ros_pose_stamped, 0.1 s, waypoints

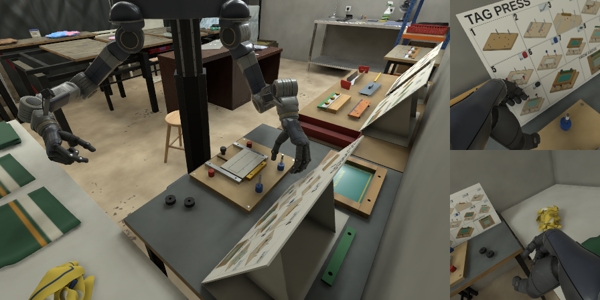R 512 -302 141, 0 82 -57, 100 0 0, 25, tips 15 19 124, 15 74 125, 7 44 74, -10 40 66, -22 39 60. L 574 306 107, 23 -35 -91, -85 -52 -1, 65, tips 15 -8 124, 21 -88 125, 4 -89 125, -12 -91 122, -27 -85 110. Base. Camera 1129 81 561, -82 6 -58, 8 100 -1
right_pose: {position: {x: 0.5116, y: -0.3016, z: 0.1405}, orientation: {x: -0.627, y: -0.627, z: -0.328, w: 0.326}}
right_gripper: {position: 0.0249}
right_thumb: {thumb_x: 0.0151, thumb_y: 0.0193, thumb_z: 0.1243}
right_index: {index_x: 0.0154, index_y: 0.0745, index_z: 0.1251}
right_middle: {middle_x: 0.0065, middle_y: 0.0438, middle_z: 0.0738}
right_ring: {ring_x: -0.0102, ring_y: 0.0401, ring_z: 0.0657}
right_little: {little_x: -0.0216, little_y: 0.0390, little_z: 0.0599}
left_pose: {position: {x: 0.5740, y: 0.3061, z: 0.1071}, orientation: {x: 0.852, y: -0.478, z: 0.188, w: 0.098}}
left_gripper: {position: 0.0650}
left_thumb: {thumb_x: 0.0149, thumb_y: -0.0083, thumb_z: 0.1240}
left_index: {index_x: 0.0212, index_y: -0.0877, index_z: 0.1253}
left_middle: {middle_x: 0.0042, middle_y: -0.0890, middle_z: 0.1252}
left_ring: {ring_x: -0.0121, ring_y: -0.0914, ring_z: 0.1216}
left_little: {little_x: -0.0270, little_y: -0.0849, little_z: 0.1095}
base: {forward: 0.0000, left: 0.0000, turn_left: 0.000}

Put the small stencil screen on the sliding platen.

right_pose: {position: {x: 0.5116, y: -0.3018, z: 0.1407}, orientation: {x: -0.626, y: -0.629, z: -0.326, w: 0.326}}
right_gripper: {position: 0.0237}
right_thumb: {thumb_x: 0.0152, thumb_y: 0.0193, thumb_z: 0.1243}
right_index: {index_x: 0.0155, index_y: 0.0742, index_z: 0.1251}
right_middle: {middle_x: 0.0065, middle_y: 0.0440, middle_z: 0.0727}
right_ring: {ring_x: -0.0103, ring_y: 0.0410, ring_z: 0.0651}
right_little: {little_x: -0.0213, little_y: 0.0391, little_z: 0.0599}
left_pose: {position: {x: 0.5323, y: 0.3932, z: 0.0948}, orientation: {x: 0.881, y: -0.450, z: 0.131, w: 0.062}}
left_gripper: {position: 0.0532}
left_thumb: {thumb_x: 0.0150, thumb_y: -0.0183, thumb_z: 0.1240}
left_index: {index_x: 0.0212, index_y: -0.0827, index_z: 0.1253}
left_middle: {middle_x: 0.0041, middle_y: -0.0834, middle_z: 0.1252}
left_ring: {ring_x: -0.0121, ring_y: -0.0829, ring_z: 0.1215}
left_little: {little_x: -0.0280, little_y: -0.0849, little_z: 0.1095}
base: {forward: -0.0002, left: -0.0002, turn_left: 0.000}
